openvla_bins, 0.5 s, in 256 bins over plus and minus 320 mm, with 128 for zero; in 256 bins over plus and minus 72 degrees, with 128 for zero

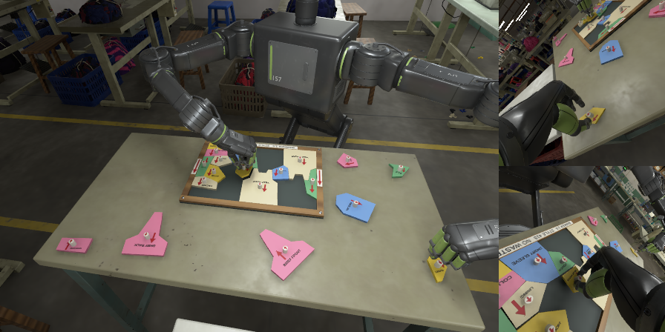R -16 -3 825, 6 73 68, 99 -12 4, 1, tips 15 34 124, 16 57 126, 7 45 64, -10 42 57, -22 41 52. L 418 192 591, 0 73 69, 99 12 -12, 14, tips 15 -26 125, 15 -67 126, 6 -43 74, -10 -40 66, -21 -39 59. Base. Camera 608, -3 -73 -69

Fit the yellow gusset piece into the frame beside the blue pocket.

127 128 128 128 128 128 0 128 128 128 128 128 128 128 128 128 128 128 128 128 128 128 128 129 129 128 128 128 34 128 127 128 128 129 128 128 128 128 128 128 128 128 128 128 128 128 128
